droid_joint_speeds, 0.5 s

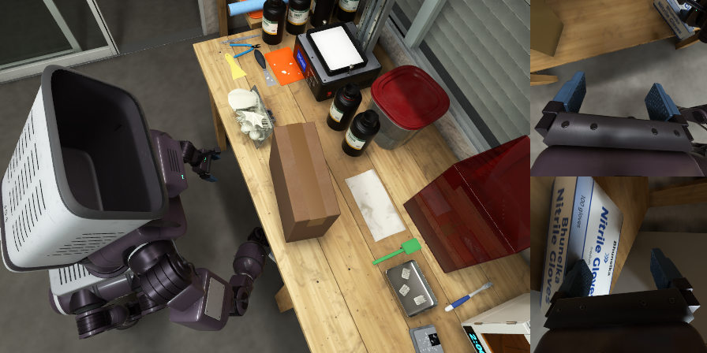R joints 65 28 -53 67 -42 -62 20, 719 -155 357, 82 -29 -49, 46 -17 87, 91. L joints 16 35 -11 137 9 -59 14, 494 216 555, 55 -23 -80, -40 -91 -2, 94. Torso joints 12. Camera 415 -428 1898, 18 36 -91, 93 -36 5

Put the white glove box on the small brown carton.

[-0.29, 0.26, 0.04, 0.47, -0.06, -0.24, 0.07, 0.01, -0.01, 0.00, 0.00, 0.00, 0.00, 0.00, 0.00, 0.00, 0.000]
